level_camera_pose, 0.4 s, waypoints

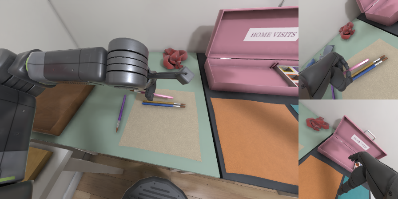R 388 142 172, 0 100 0, 19 0 98, 96, tips 15 -12 123, 21 106 124, 4 106 125, -13 107 122, -28 104 102. L -10 295 250, 0 100 0, -18 0 -98, 0, tips 18 -37 106, 19 -55 108, 6 -44 65, -10 -42 58, -22 -41 53. Base. Head 12 32. Camera 1115, -6 79 61, 100 7 0
R597535293500600500519500598096t500500500i500500500m500500500r500500500l500500500 L497574312500600500482500402000t500500500i500500500m500500500r500500500l500500500 B500500500 E500500

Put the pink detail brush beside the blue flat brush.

R597536293 L508580304500600500484500401000t502486492i503514491m500499499r500499499l500499499
